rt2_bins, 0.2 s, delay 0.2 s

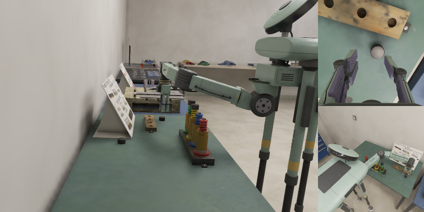R 628 -446 83, 0 1 -100, 27 -96 -1, 54. Base. Camera 806 1280 485, -9 -97 -22, -100 8 5

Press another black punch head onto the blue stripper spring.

0 128 127 128 128 129 127 141 128 128 128
